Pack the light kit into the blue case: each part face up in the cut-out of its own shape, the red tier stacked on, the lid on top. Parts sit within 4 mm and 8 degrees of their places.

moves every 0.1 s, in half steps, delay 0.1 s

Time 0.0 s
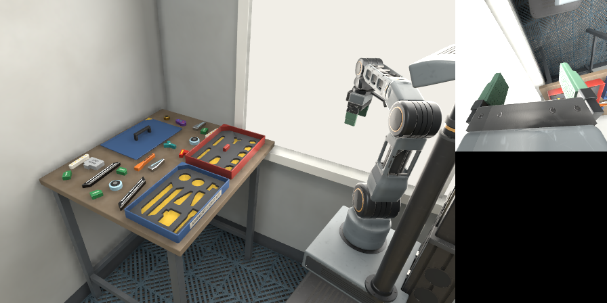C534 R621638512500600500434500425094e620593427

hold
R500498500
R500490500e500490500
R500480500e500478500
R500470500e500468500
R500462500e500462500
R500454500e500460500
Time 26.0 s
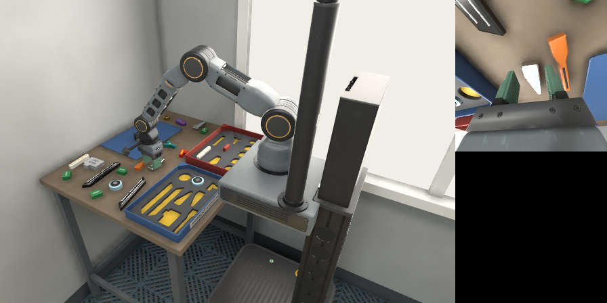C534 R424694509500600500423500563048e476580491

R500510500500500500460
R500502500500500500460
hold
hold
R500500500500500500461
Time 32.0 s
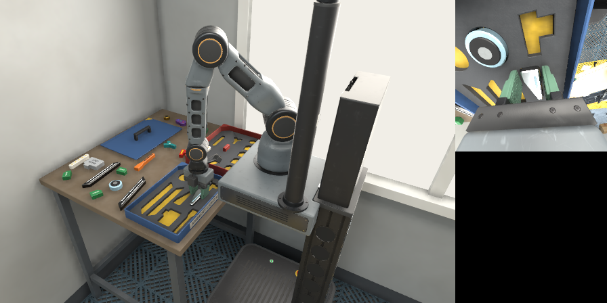C534 R476693466500600500586500450037e488559467

R498474502
R486458504
R469452506500498498506
R443466510500494498500
R417486514500492500500
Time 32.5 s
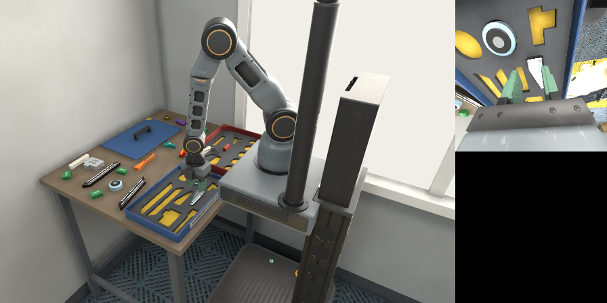C534 R471684467500600500587499451037e495553468

R394496519500490500500
R378500523500488500500
R372500524500488500500
R374500522500488500500
R382504521500490502500
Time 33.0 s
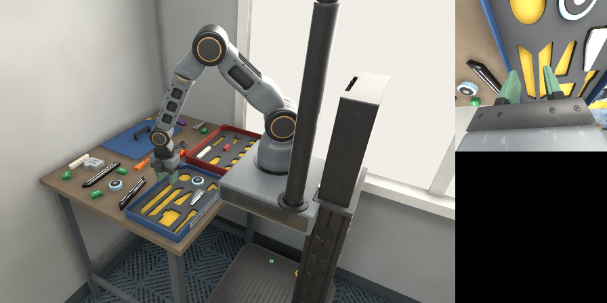C534 R436683474501600499592498462043e484563472

R392510519500490502500
R417518516500492502500
R443524510500496502500
R470518504
R490508501
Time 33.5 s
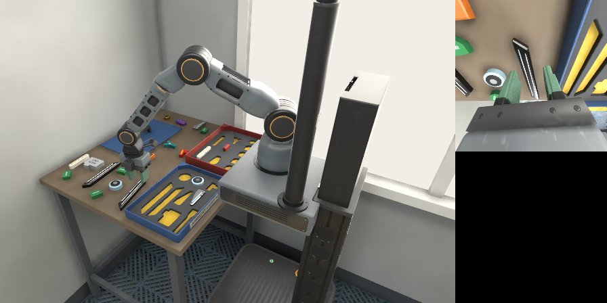C534 R416687478501600499594499467043e474577474

hold
hold
R500500500
hold
hold
R500488500
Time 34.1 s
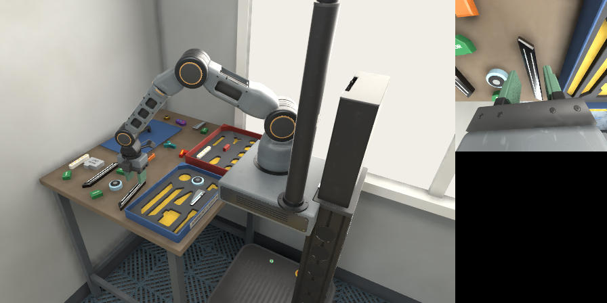C534 R416688478500600500594500467043e474577474

R500476502
R506476513500498500500
R510486529
R516498554
R522506572
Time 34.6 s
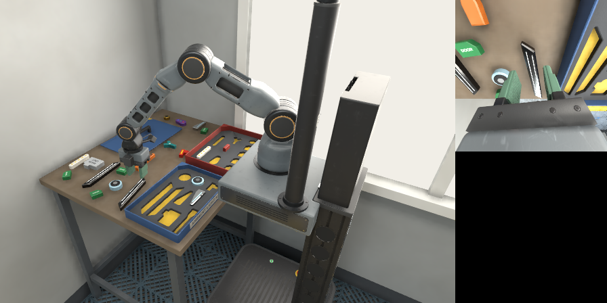C534 R418683485500600500595500468043e477573477

R523516565
R517524550502498500500
R510518529
R503506510500500500500
R500502502
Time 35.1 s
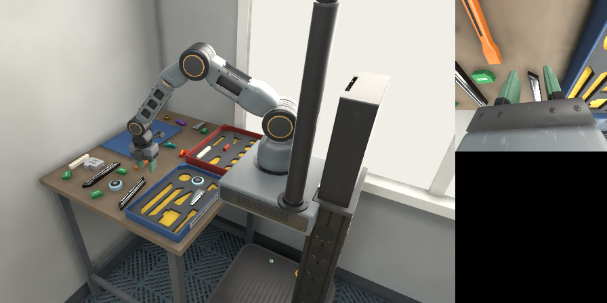C534 R422687496500600500595500468043e477574484

hold
R500500500
hold
hold
hold
R500488500
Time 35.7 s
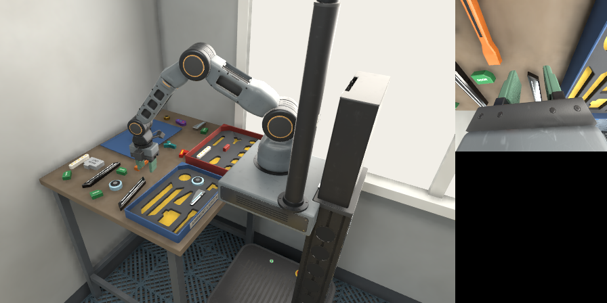C534 R422688496500600500595500468043e477575484

R500476498
R496476488
R492486473
R483498450
R476506431
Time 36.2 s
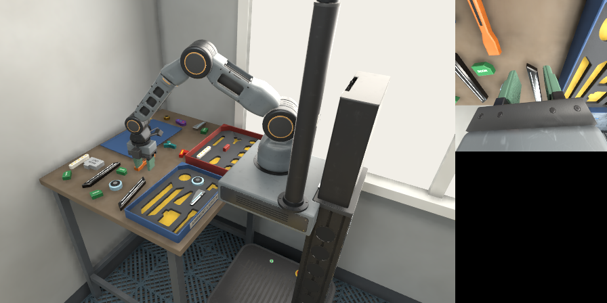C534 R420683490500600500595500468043e478572480

R478518432
R483524448
R490518471
R497506490
R500500498
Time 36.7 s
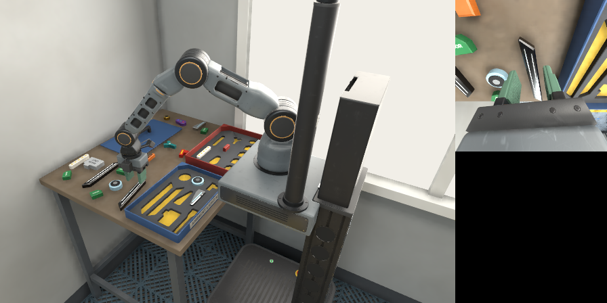C534 R416687478500600500595500468043e474577474

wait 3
R502500500500502500500
hold
R500500500
hold
R500498500
R500488500
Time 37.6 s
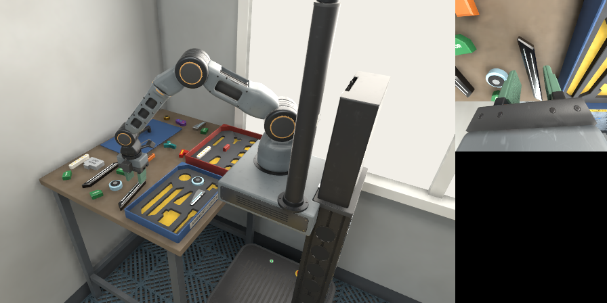C534 R416687478500600500595500467043e474576474

R500478502
R504478512
R507486523
R515498546
R521508566
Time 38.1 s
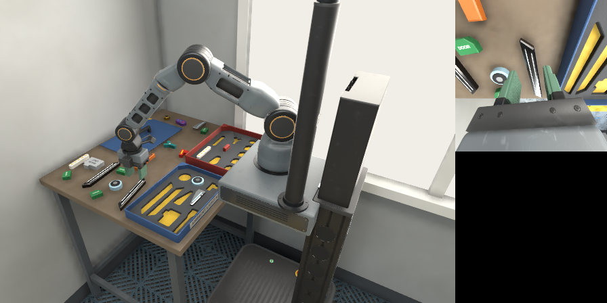C534 R417683482500600500595500467043e477573477

R521518564
R517522548
R510518527
R504506512
hold
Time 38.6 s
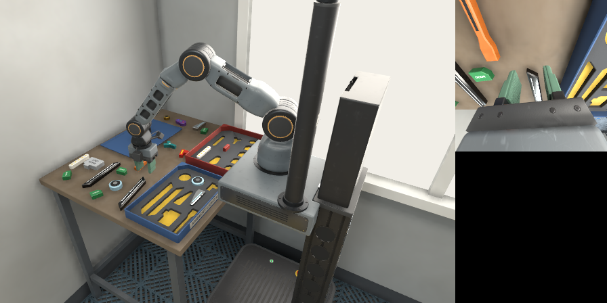C534 R422688495500600500595500467043e477575483

R500500500
hold
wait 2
R500488500
R500478498
R497478490
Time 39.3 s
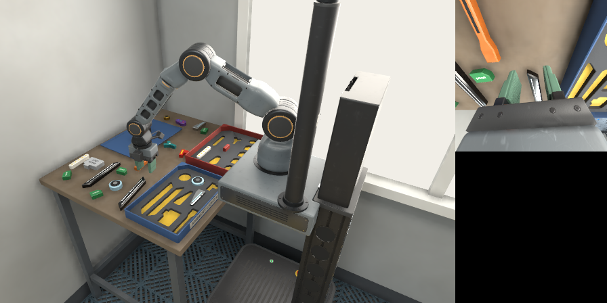C534 R422685495500600500595500467043e478573483

R493486477
R485496454
R481506436
R481518438
R485524450
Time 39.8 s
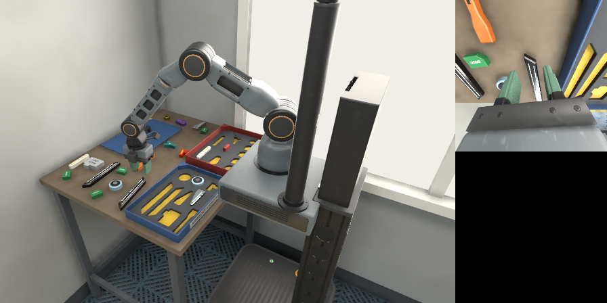C534 R418685483500600500595500467043e476574476

R492516471
R497506490
hold
R500502500
hold
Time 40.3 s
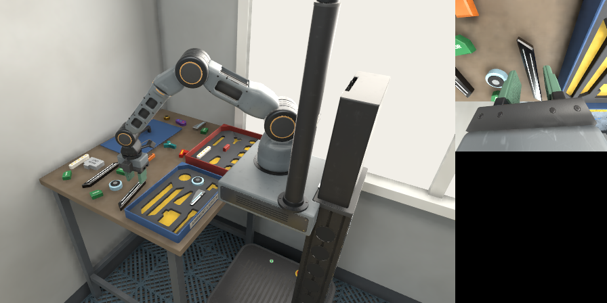C534 R416688478500600500595500467043e474576474

hold
hold
R500486500
R500476502
R504478512
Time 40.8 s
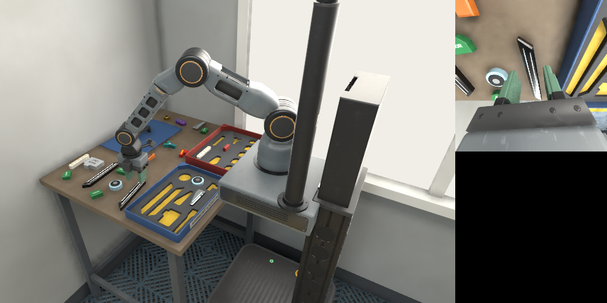C534 R416684479500600500595500467043e475575474

R508486527
R515496550
R521506566
R519518562
R515524548
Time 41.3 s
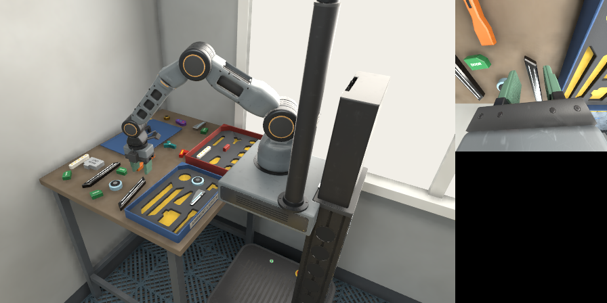C534 R420685491500600500595500467043e477573481

R510518527
R503506510
hold
R500500502
hold
R500500500498500500500
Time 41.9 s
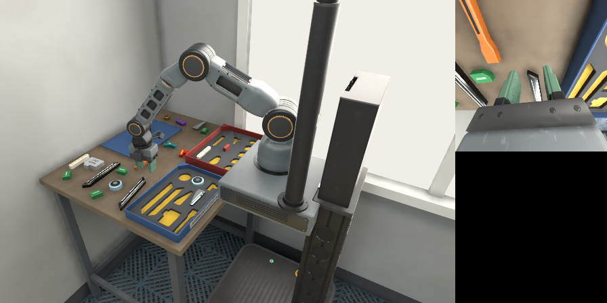C534 R422688495500600500595500467043e477575483

hold
hold
R500488500
R500476498
R496478488
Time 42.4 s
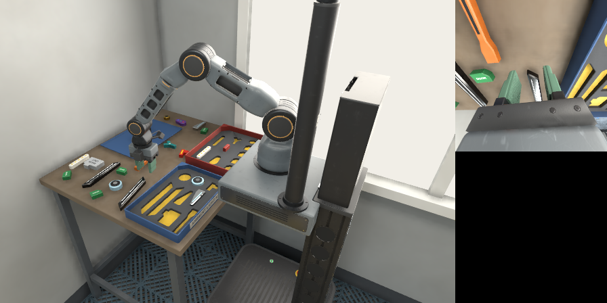C534 R422686495500600499595499467043e478573483

R493488477
R485498454502498500500
R479506434
R481516434
R485524450
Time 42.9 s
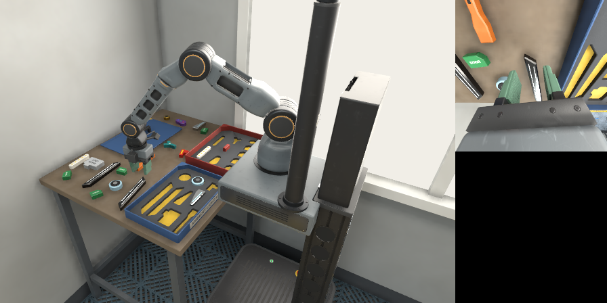C534 R418685483500600500595500468043e476574476

R492518473
R497506490
hold
R500500500
hold
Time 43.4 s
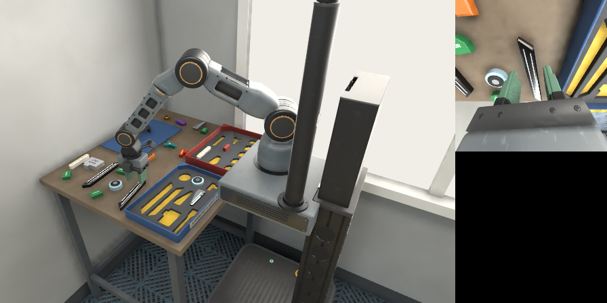C534 R416688478500600500595500468043e474576474

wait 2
R500488500
R500476502
R504478512
R510488525
R515496550
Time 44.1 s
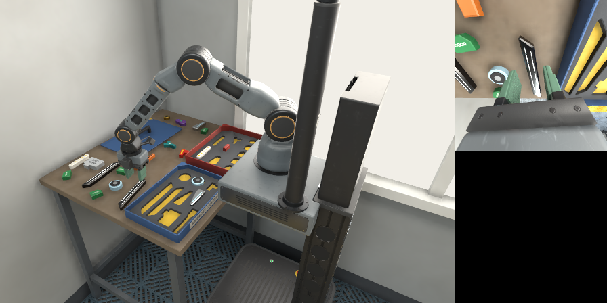C534 R417684480500600500595500468043e476573475

R522504570
R521518566
R515526552
R508518529
R503506510
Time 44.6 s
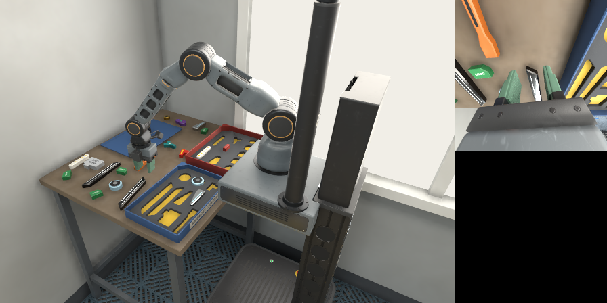C534 R422687495500600499595499468043e477575483

hold
R500500502
hold
hold
hold
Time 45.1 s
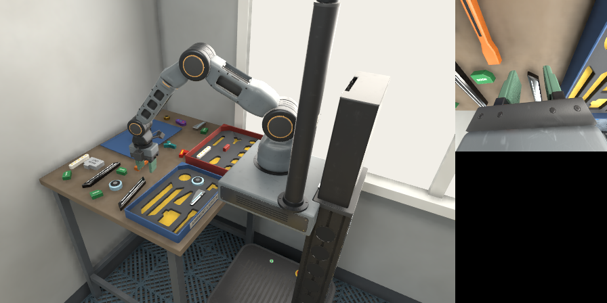C534 R422688496500600500595500468043e477575483

R500488500
R500478498
R496478486500502500500
R492486471
R483496448
